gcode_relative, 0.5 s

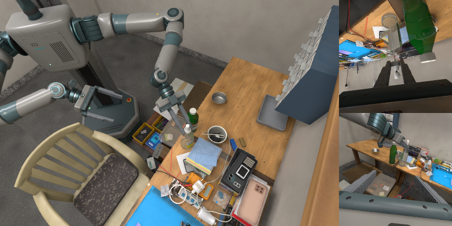R 499 289 203, 31 85 -42, 94 -34 0, 128. L 679 599 187, 82 29 -50, -33 94 0, 31. Camera 998 509 884, -51 4 -86, 20 98 -7

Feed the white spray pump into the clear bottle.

T2 G91 G1 X0.2 Y-1.0 Z-13.4 A0.0 B0.0 C0.0 S28.2
